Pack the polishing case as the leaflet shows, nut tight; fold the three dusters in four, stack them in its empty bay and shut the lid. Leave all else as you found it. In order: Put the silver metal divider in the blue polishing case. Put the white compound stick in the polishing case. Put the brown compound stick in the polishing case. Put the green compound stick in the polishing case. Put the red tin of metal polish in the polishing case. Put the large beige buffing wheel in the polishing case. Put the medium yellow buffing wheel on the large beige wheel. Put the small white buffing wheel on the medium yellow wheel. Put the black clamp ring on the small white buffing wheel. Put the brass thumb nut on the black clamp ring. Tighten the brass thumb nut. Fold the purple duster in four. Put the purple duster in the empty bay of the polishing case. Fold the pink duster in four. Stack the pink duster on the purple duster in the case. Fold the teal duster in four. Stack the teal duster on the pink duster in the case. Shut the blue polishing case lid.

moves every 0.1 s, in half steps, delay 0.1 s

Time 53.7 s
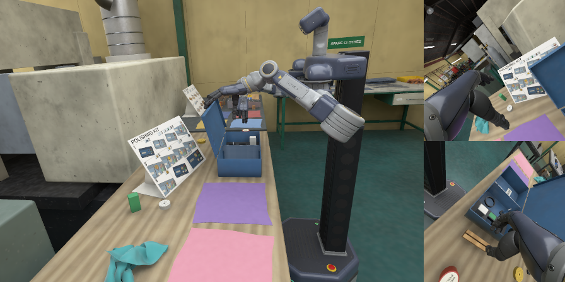C520 R543607633496598520488520403036t515521624i524572626m507572625r490540566l479539560e613573674 L502555488458591507589542484096t515512623i521394624m504394625r487393622l472396602e592556426

R466498564502496506500
R456502555503496508500
R449504549503498508500
R443506544501498508500
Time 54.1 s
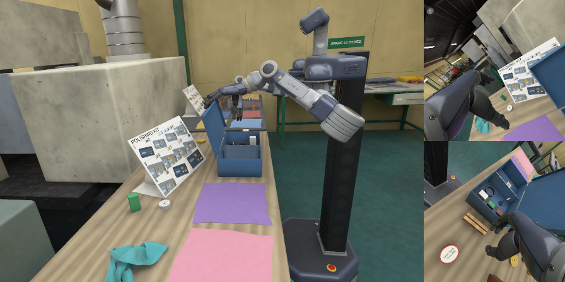C520 R535607647491597521490521403036t515521624i524572626m507572625r490540566l479539560e610570674 L502555488458591507589543484096t515512623i521394624m504394625r487393622l472396602e592556426

R441506544501498508500e460486495
R443506544503498508500e460482495
R443506542503498508500e458484493
R441506542501498510500
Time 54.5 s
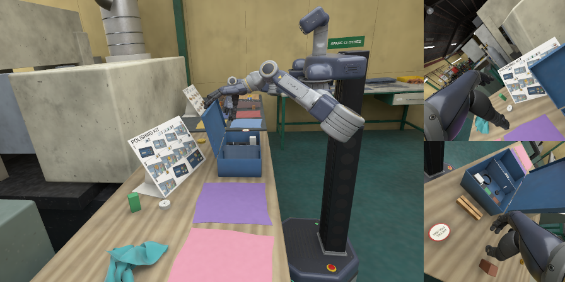C520 R522609657486596522491521403036t515521624i524572626m507572625r490540566l479539560e602568673 L502555488458591507589542484096t515512623i521394624m504394625r487393622l472396602e592556426

R441504544501498510500
R443506544503498510500
R443506542503498508500
R447508539501498508500
